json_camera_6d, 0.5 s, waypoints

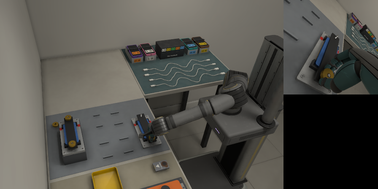R 46 205 1218, -4 77 64, -10 -64 76, 21, tips 14 22 104, 19 55 105, 6 57 106. Base. Camera 988, 4 -77 -64
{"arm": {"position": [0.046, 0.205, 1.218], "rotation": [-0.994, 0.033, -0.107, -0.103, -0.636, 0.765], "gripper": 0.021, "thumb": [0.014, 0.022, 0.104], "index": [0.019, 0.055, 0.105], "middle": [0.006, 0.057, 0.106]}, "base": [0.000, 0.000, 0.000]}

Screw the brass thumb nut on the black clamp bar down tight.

{"arm": {"position": [0.050, 0.202, 1.214], "rotation": [-0.995, 0.034, -0.095, -0.094, -0.636, 0.766], "gripper": 0.030, "thumb": [0.014, 0.016, 0.103], "index": [0.019, 0.060, 0.105], "middle": [0.007, 0.063, 0.105]}, "base": [0.000, 0.000, 0.000]}
